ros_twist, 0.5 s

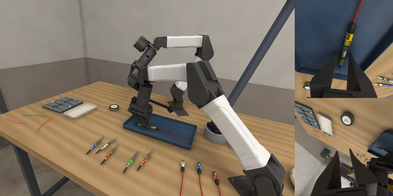R 347 -340 177, 63 22 -75, -77 31 -56, 26. L 298 -118 20, 16 -10 -98, 54 84 0, 26. Camera 446 488 426, -22 -89 -40, -98 21 5

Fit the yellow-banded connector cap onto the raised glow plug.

right_twist: {linear: {x: 0.000, y: 0.000, z: 0.000}, angular: {x: 0.00, y: 0.00, z: 0.00}}
right_gripper: {position: 0.026}
left_twist: {linear: {x: -0.014, y: 0.025, z: 0.112}, angular: {x: 0.01, y: 0.01, z: 0.00}}
left_gripper: {position: 0.026}
